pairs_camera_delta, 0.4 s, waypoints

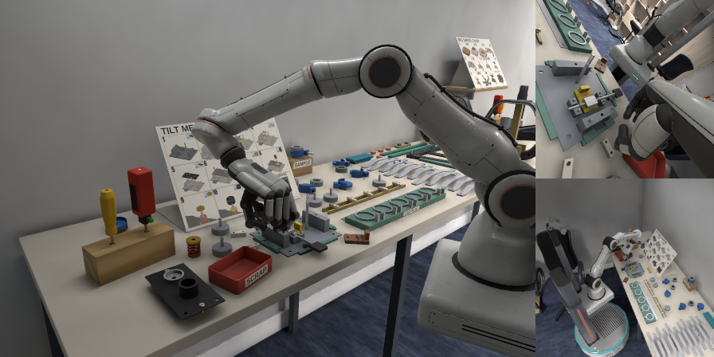R 5 135 942, 2 98 18, 93 4 -36, 4, tips 25 48 154, 26 85 155, 9 61 104, -14 57 93, -30 56 84. Base. Camera 476, 1 -95 -31

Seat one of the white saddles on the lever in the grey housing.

position x=-26 y=+3 z=+2 rotation rx=-2.4 ry=+10.5 rz=+4.1 grip=+2 thumb thumb_x=+0 thumb_y=-2 thumb_z=+1 index index_x=+0 index_y=+2 index_z=+1 middle middle_x=+0 middle_y=+0 middle_z=+2 ring ring_x=+0 ring_y=+0 ring_z=+1 little little_x=+0 little_y=+0 little_z=+1 | base forward=+0 left=+0 turn_left=+0.0
